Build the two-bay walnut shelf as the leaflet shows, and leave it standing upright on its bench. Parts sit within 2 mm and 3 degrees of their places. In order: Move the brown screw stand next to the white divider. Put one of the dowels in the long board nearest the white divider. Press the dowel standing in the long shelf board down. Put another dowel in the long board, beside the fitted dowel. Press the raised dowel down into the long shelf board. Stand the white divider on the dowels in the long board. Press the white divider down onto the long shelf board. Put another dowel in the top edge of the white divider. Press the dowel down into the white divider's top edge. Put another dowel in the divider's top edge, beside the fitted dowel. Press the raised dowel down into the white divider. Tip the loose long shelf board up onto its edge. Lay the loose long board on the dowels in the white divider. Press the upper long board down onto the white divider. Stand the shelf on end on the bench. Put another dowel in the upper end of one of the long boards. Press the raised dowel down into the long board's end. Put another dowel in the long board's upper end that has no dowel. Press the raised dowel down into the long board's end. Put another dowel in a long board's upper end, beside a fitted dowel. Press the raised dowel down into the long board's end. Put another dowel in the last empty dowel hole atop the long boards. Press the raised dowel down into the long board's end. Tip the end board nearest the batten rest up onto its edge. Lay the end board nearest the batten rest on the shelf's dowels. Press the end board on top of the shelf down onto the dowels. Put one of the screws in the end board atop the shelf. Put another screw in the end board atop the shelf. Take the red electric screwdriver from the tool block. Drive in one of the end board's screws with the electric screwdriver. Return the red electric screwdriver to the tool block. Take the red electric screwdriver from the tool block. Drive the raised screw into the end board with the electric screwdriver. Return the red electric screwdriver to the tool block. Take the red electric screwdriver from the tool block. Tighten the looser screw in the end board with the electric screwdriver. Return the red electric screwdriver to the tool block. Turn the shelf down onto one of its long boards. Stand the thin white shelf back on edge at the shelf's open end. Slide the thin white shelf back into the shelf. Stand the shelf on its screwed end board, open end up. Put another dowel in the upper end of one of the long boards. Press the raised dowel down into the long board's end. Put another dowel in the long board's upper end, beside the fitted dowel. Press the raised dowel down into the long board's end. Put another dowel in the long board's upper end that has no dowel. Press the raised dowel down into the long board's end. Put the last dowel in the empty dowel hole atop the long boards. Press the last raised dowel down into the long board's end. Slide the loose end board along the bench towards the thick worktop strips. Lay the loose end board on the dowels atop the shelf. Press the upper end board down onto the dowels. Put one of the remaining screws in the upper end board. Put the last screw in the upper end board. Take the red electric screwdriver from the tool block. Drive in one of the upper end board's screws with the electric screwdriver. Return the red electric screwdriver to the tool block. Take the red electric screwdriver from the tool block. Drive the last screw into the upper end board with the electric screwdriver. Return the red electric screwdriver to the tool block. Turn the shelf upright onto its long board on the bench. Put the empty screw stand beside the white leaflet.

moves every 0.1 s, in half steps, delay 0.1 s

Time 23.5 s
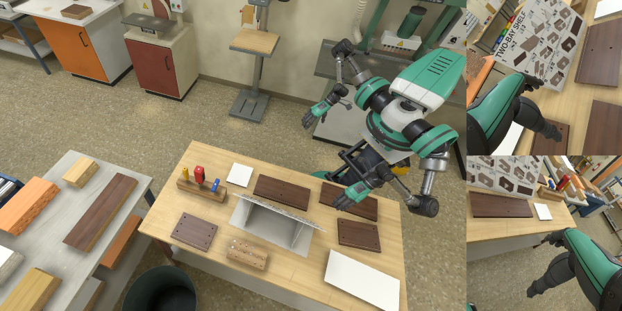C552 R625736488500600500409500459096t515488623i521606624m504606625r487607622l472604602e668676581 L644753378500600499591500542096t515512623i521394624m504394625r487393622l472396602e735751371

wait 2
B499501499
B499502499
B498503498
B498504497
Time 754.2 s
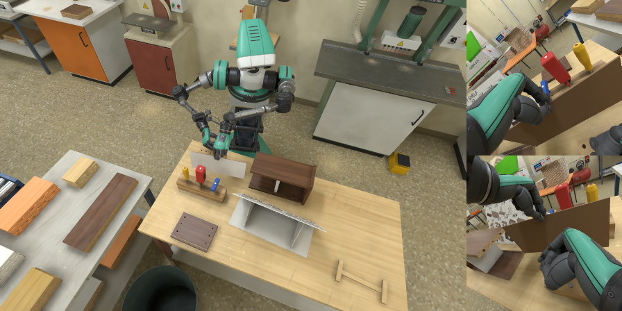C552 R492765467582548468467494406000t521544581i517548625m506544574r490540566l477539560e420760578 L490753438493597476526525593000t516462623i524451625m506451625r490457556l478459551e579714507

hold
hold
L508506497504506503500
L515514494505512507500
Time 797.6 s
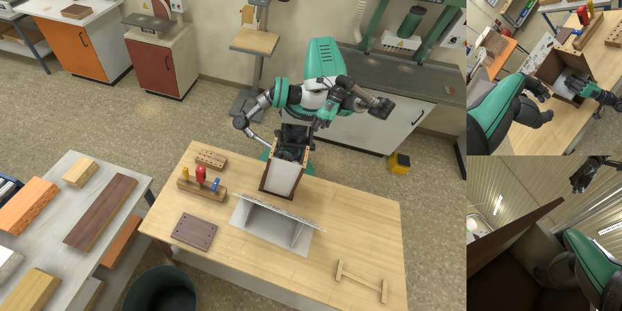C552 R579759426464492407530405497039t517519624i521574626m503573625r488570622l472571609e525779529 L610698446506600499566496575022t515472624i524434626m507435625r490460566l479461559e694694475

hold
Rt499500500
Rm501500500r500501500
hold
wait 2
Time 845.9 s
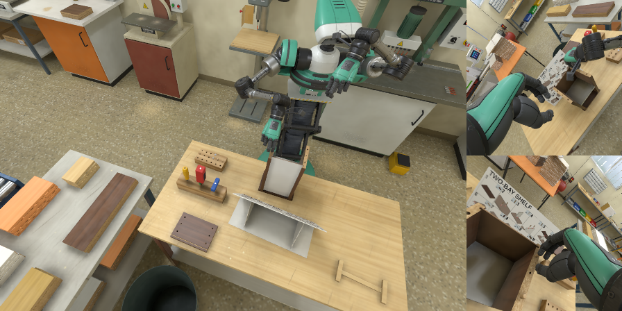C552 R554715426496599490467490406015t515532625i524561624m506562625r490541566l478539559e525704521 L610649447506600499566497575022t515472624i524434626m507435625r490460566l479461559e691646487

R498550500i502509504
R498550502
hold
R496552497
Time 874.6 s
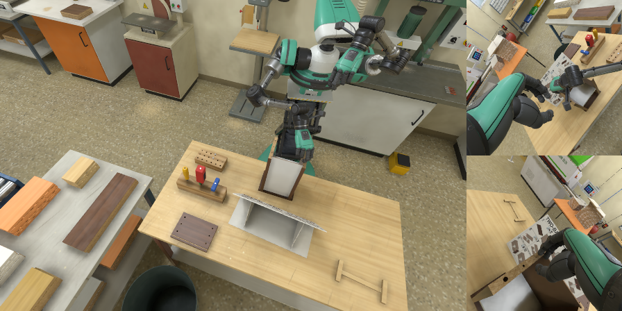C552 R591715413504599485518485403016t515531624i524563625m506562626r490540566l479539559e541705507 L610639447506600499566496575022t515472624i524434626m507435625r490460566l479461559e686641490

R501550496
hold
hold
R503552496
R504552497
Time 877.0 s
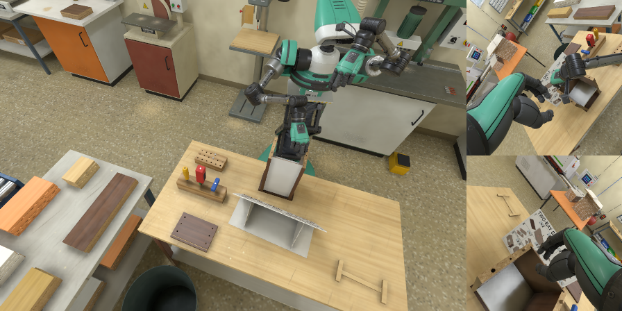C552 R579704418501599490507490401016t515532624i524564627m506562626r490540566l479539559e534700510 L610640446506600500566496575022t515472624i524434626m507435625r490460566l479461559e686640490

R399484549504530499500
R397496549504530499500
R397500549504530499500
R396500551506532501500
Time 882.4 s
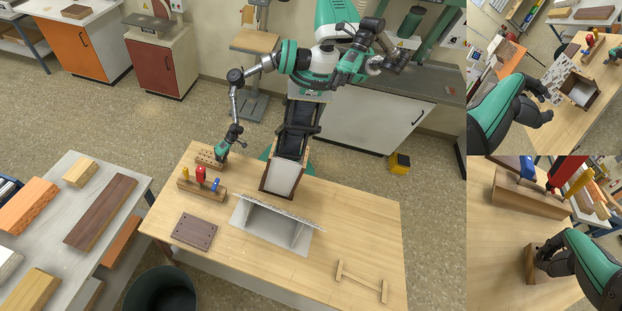C552 R495786458499600500419500442000t515540625i524553625m507552626r490541562l479539556e514711554 L610640446506600500566496575022t515472624i524434626m507435625r490460566l479461559e686641490

R500468500
R500458500
R500460502
R500474500
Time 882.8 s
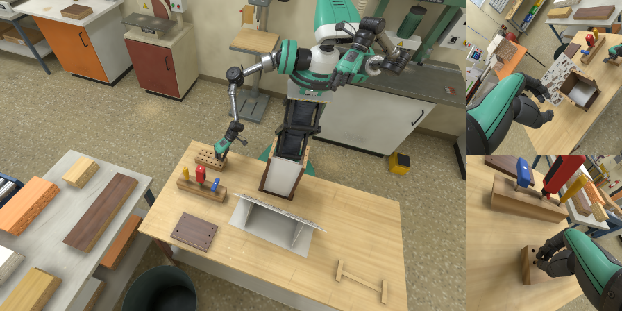C552 R495778458499600500419499442000t515540625i524553625m507552626r490541562l479539556e512708555 L610640446506600500566496575022t515472624i524434626m507435625r490460566l479461559e686641490

hold
hold
R500500500
R500494500
R500472500
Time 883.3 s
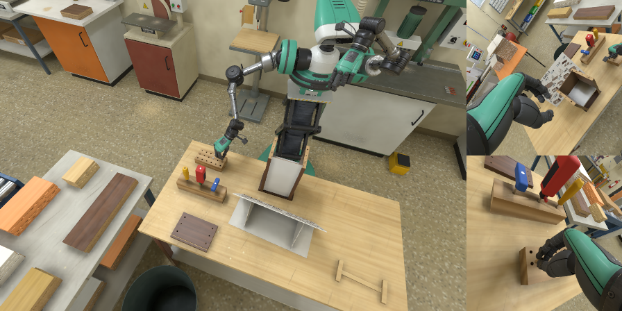C552 R495777457500600500419500442000t515540625i524553625m507552626r490541562l479539556e512708555 L610640446506600500566496575022t515472624i524434626m507435625r490460566l479461559e686641490

R502446500500498500500
R504418501500494500500
R508398499500492500500
R510390497500490500500
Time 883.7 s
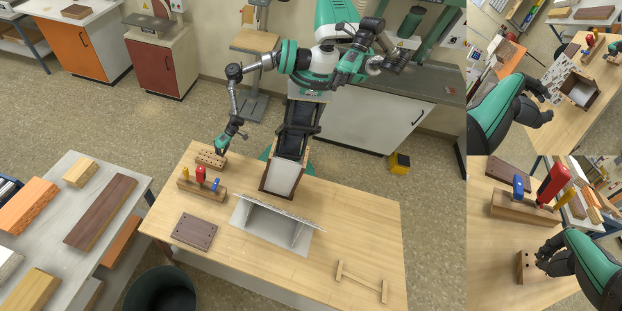C552 R496764457499600500420499440000t515540625i524553625m507552626r490541562l479539556e509701558 L610640446506600500566496575022t515472624i524434626m507435625r490460566l479461559e686641490

R512388498500488498500
R512388498502488498500
R511388495502488500500
R513390496500488500500
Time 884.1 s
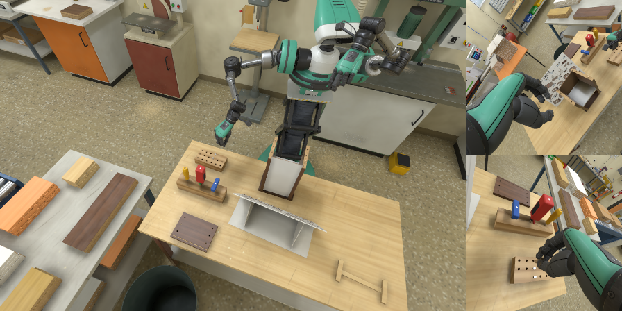C552 R498740457500600500425500433000t515540625i524553625m507552626r490541562l479539556e508694559 L610640446506600500566496575022t515472624i524434626m507435625r490460566l479461559e686641490

R517390496500488500500
R527394494500486500500
R538398489500484500500e505500464
R552406485500480498500e508504453
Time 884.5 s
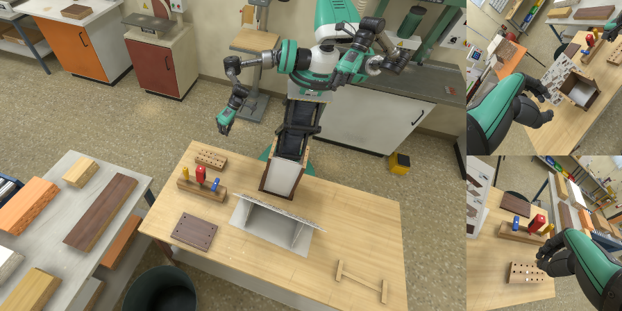C552 R503718456499600499432499426000t515540625i524553625m507552626r490541562l479539556e508692555 L610640446506600500566496575022t515472624i524434626m507435625r490460566l479461559e686641490

R565418482502478498500e511506447
R584442477502476500500
R596466472500474500500
R605484472500472500500
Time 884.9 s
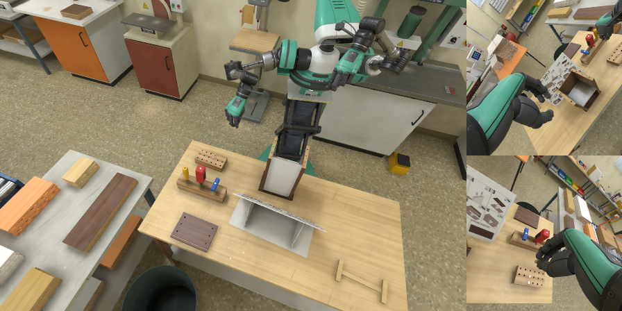C552 R518702451499600500445500416000t515540625i525553625m507552626r490541562l479539556e511695543 L610640446506600500566496575022t515472624i524434626m507435625r490460566l479461559e686641490

R607492472500470500500
R609496472500470500500
R607498472500472498500
R607500472500472498500
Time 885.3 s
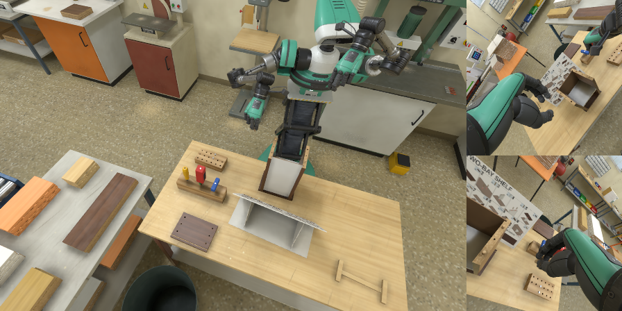C552 R541701445499600500465500406000t515540625i525553625m507552626r490541562l479539556e517698530 L610640446506600500566496575022t515472624i524434626m507435625r490460566l479461559e686641490

R607500470498472500500
R607500470498472500500
R607500472500472500500
R607500472500470498500e545496448
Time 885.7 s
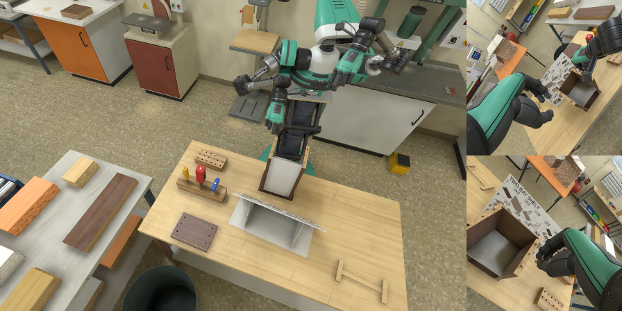C552 R563701438499600500485500401000t515540625i525553625m507552626r490541562l479539556e526700518 L610640446506600500566496575022t515472624i524434626m507435625r490460566l479461559e686641490

R607500472500470498500
R607500472498472500500
R604500474498472500500
R594508476498476498500
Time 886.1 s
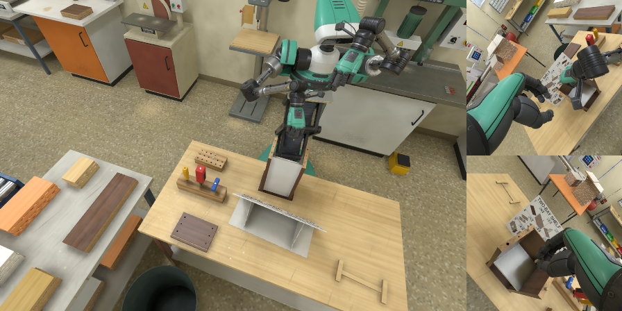C552 R586701432499600500506500400000t515540625i525553625m507552626r490541562l479539556e537698507 L610640446506600500566496575022t515472624i524434626m507435625r490460566l479461559e686641490

R575520480500480498500
R544534488500488500500
R517542496
R502530500
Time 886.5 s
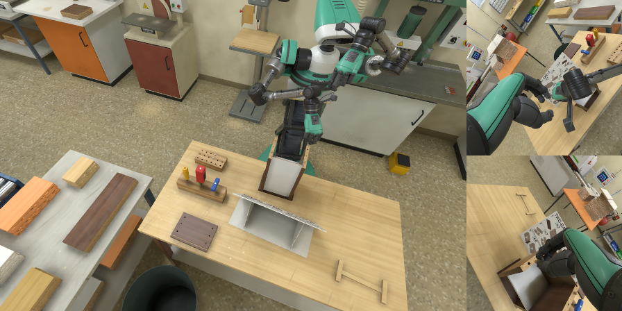C552 R600706428499600500518501402000t515540625i525553625m507552626r490541562l479539556e543701504 L610640446506600500566496575022t515472624i524434626m507435625r490460566l479461559e686641490

R498510502498500498500
hold
hold
R501510504496500501500
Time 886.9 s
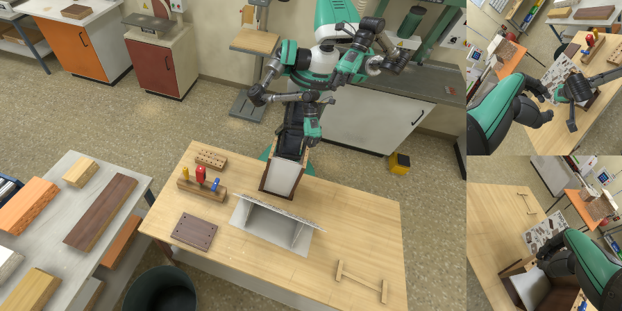C552 R600709429500600500518500402000t515540625i525553625m507552626r490541562l479539556e542702505 L609640446506600500566496575022t515472624i524434626m507435625r490460566l479461559e686641490

R501518506494500501500
R497518504
R496512499498500500500
R498510498
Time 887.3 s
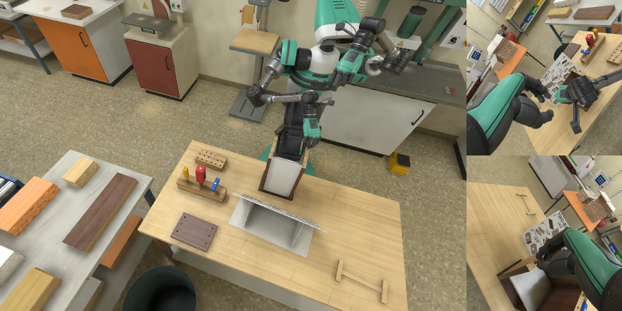C552 R600712429500600497518497402000t515540625i525553625m507552626r490541562l479539556e541705507 L610640446506600500566496575022t515472624i524434626m507435625r490460566l479461559e686641490

R500510500
hold
hold
hold
